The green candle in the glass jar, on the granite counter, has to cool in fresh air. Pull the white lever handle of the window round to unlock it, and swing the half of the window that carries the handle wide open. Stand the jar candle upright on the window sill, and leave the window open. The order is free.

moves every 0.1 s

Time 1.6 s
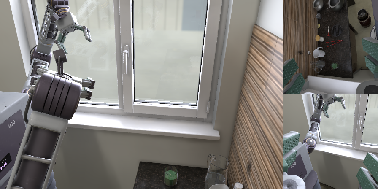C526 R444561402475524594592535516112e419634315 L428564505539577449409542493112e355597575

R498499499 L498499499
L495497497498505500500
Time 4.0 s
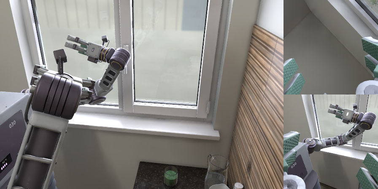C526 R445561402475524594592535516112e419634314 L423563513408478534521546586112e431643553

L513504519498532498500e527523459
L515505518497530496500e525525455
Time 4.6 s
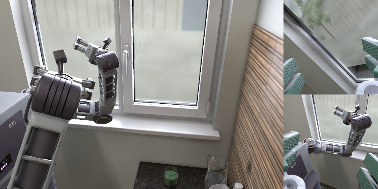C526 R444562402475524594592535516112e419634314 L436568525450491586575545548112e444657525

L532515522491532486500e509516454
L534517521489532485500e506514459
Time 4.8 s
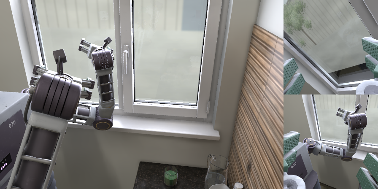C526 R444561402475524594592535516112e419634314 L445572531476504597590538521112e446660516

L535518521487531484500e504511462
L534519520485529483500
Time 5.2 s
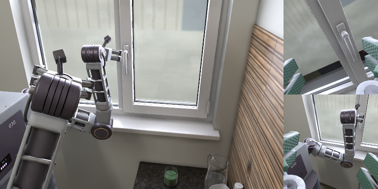C526 R444561402475524594592535516112e419634314 L459581538519526595596514477112e448663501

L517514514487517488500e500504470
L511510511490513491500e500502466
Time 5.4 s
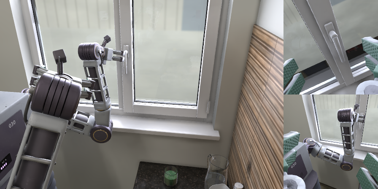C526 R444561402475524594592535516112e419634314 L463583541532532589593504465112e448664495

L505505506494507494500e500501475
L501501503e499501489
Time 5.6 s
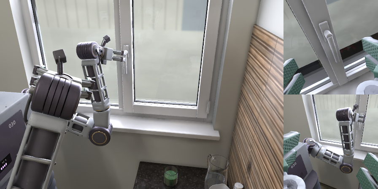C526 R444562402475524594592535516112e419634314 L464585541537534586592500461112e448664489

L498499502
hold
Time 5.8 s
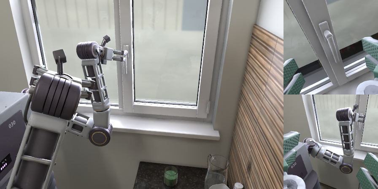C526 R444561402475524594592535516112e419634314 L464585542537534587592500461112e448664489

hold
hold
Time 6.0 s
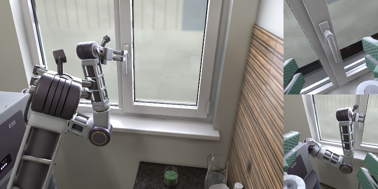C526 R444561402475524594592535516112e419634314 L464585542537534587592500461112e448664489

L497498501
L496497501
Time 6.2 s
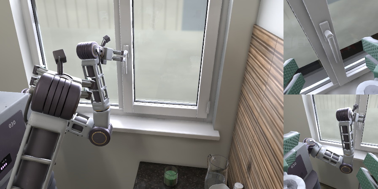C526 R444561402475524594592535516112e419634314 L464585542537534587592500461112e448664489

hold
hold
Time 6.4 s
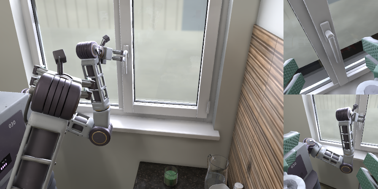C526 R444561402475524594592535516112e419634314 L464584542537534587592500461112e448664489

hold
L503508509500497500484e494510488
L508518517500494500460e489518475
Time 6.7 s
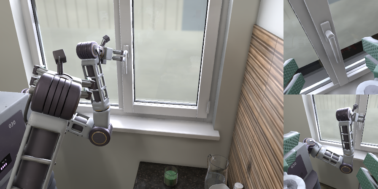C526 R444561402475524594592535516112e419634314 L464584542536534587592500462112e447665487

L513528524500491500500e484523470
L516533528500488500460e483526484
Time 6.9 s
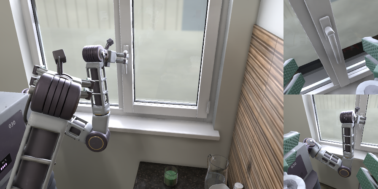C526 R444562402475524594592535516112e419634314 L467591548530534589595500468112e445669481

L516533529500488500500
L514531529500490500500
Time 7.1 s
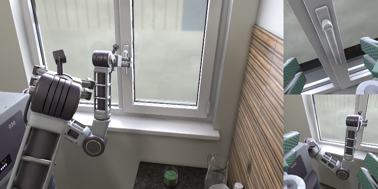C526 R444562402475524594592535516112e419634314 L471598554522534591597500477101e441674481

L510524528500493500460
L506517525501496500460
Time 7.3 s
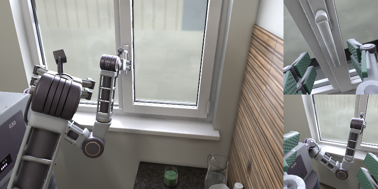C526 R444561402475524594592535516112e419634314 L474604560517534592598500482062e439678483

L503510520500498500476
L502506515500499500500
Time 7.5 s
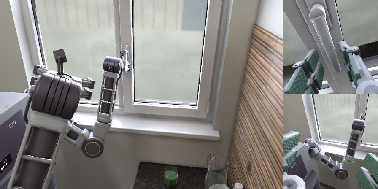C526 R444561402475524594592535516112e419634314 L475607565515534593599500484038e438679485

L500502508
L499500503
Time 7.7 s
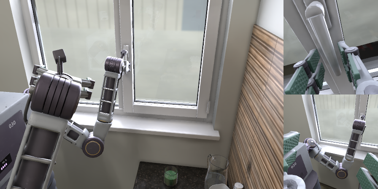C526 R444561402475524594592535516112e419634314 L475608567514534593599500485038e438679485

hold
L499499500500500500470
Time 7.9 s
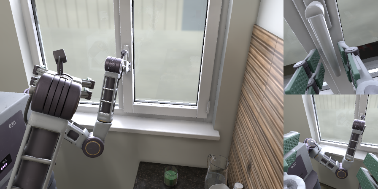C526 R444561402475524594592535516112e419634314 L475608567515534593599500485038e438679486

hold
hold
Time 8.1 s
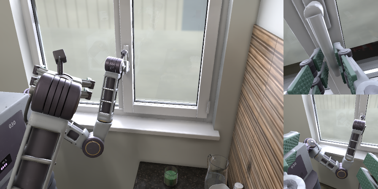C526 R444561402475524594592535516112e419634314 L476608567515534593599500484016e438679485

hold
L495498500
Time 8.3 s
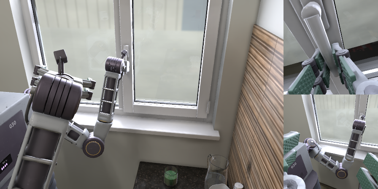C526 R445562402475524594592535516112e419634314 L476608567515534593599500484016e438679485

hold
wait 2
R497498499 L501498499499500492500e499500499
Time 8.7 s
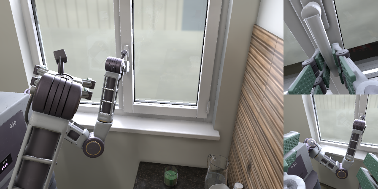C526 R445562402475524594592535516112e419634314 L476608567515534593599500484016e438679485

L506497498498500484500
L511496498496500477500
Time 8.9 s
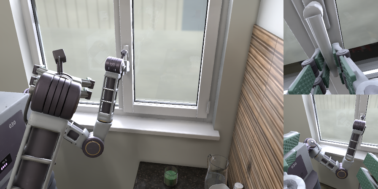C526 R444561402475524594592535516112e419634314 L476608567516534593599495485018e438679486

L515495497496500473500
L518494497496501473500
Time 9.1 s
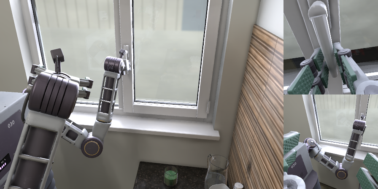C526 R443561402475524594592535516112e419634314 L477608567519534592598485486021e438679483

L519492496497501473500
L519491496497502473500e500498492
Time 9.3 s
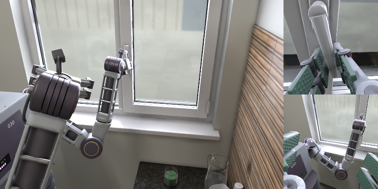C526 R444561402475524594592535516112e419634314 L480607566523533591595471487021e438678481

L518489496497502473500
L514488497497502474500
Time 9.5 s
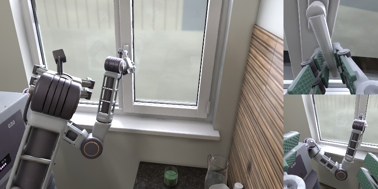C526 R444561402475524594592535516112e419634314 L484606566529531590588453488019e439678480

R498499500 L513487497498501474500
L513485497498501473500
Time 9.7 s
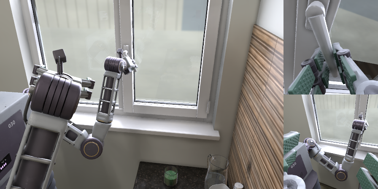C526 R444561402475524594592535516112e419634314 L486605565533529590581442489019e439677479

L512484497498501473500
L510483498498501473500
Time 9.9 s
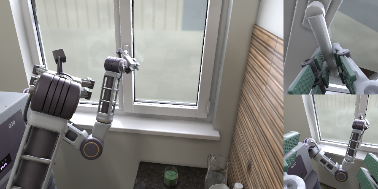C526 R444561402475524594592535516112e419634314 L488603565536527589574433490018e439676477

R499499499 L509482498498501473500e499501496
L508481498498500473500
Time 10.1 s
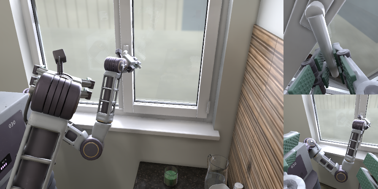C526 R444561402475524594592535516112e419634314 L490601564541523588561421492018e439676476

L507480498498500473500
L506479499499500473500
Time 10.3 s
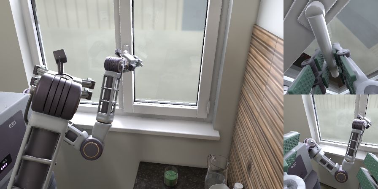C526 R445561402475524594592535516112e419634314 L492599564543520588552415494018e439675475

L504479499499500473500
L502478499499500473500
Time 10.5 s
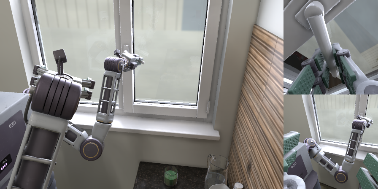C526 R444561402475524594592535516112e419634314 L493596564546514588536407496018e439675474

L501478499498500473500
L499475500498499473500
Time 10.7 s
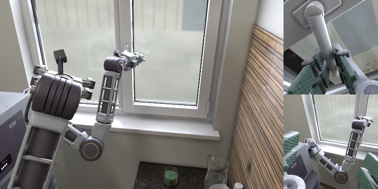C526 R445561402475524594592535516112e419634314 L494594564548510587523403498018e439674472

L498474500498499472500e498502498
L496475500499499472500
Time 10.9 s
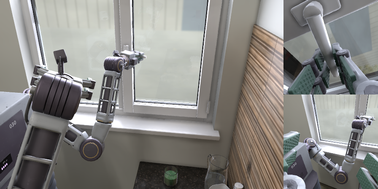C526 R445562402475524594592535516112e419634314 L495590564549505587509400501017e440674472

L495477500499499474500
L494482496499497481500
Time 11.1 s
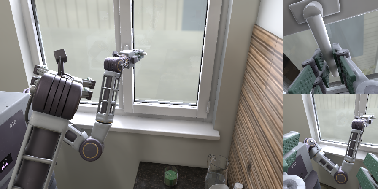C526 R445561402475524594592535516112e419634314 L495588564549500587496400503018e439674471

L494484490501496487500
L494484478502493491500e495507495
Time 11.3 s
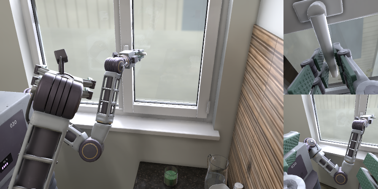C526 R445562403475524594592535516112e419634314 L495588563547500588493400504020e439674470

L494485465502491493500e494512504
L497487453502488496500e494511501
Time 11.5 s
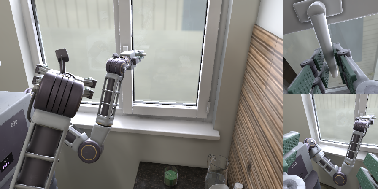C526 R445562404475524594592535516112e419634314 L495588558542500591493400503020e437676470

L499490445503486498500e495504494
R496498496 L503490442503486500500e499501498
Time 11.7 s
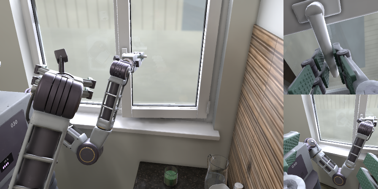C526 R445561403475524594592535516112e419634314 L495588550534500594495400502018e436676468

L506492443502486500500e505497507
L508492446501486497500e508491504
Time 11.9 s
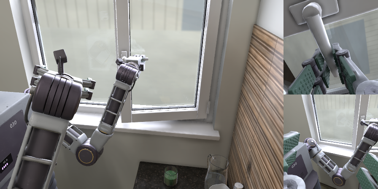C526 R445561402475524594592535516112e419634314 L497588537524500597499400500016e437676468

R496499501 L510492450501486496500
L511492456501488497500
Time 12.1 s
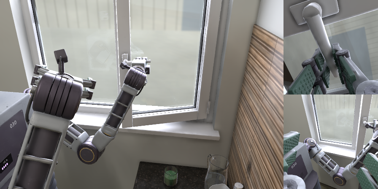C526 R445561402475524594592535516112e419634314 L500588524510500599499400501016e439672467

L510496462502490497529
R497498498 L507496472502494497500
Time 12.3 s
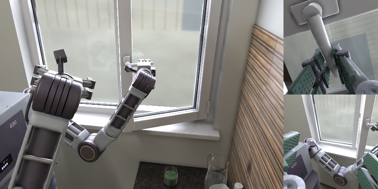C526 R445562402475524594592535516112e419634314 L503589516502500600499400500016e441668466

L503496482502496497500
L501498492
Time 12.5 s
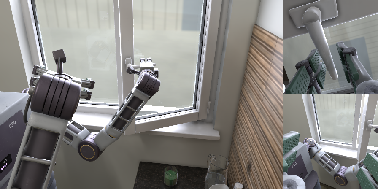C526 R444561402475524594592535516112e419634314 L504588513499499600497400499033e442666465

L501500499
hold
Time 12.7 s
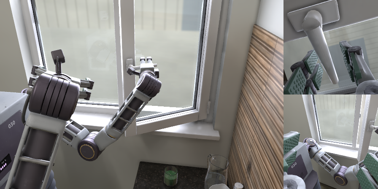C526 R444561401475524594592535516112e419634314 L504588511498498600497400498046e442666465

L500500502
L499499501
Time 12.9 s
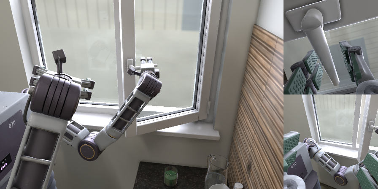C526 R444561402475524594592535516112e419634314 L505588511498498600497400498046e442666465

hold
hold
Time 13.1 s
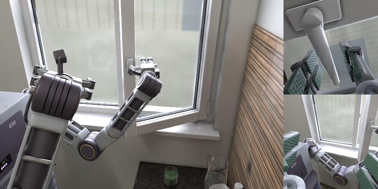C526 R445561402475524594592535516112e419634314 L505588511498498600497400498046e442666465

hold
hold
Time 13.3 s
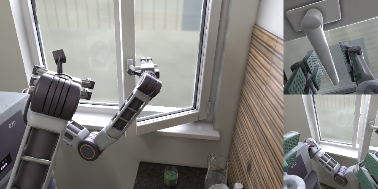C526 R444561402475524594592535516112e419634314 L505588511498498600497400498046e442666465

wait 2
L499499501
L499499501
hold
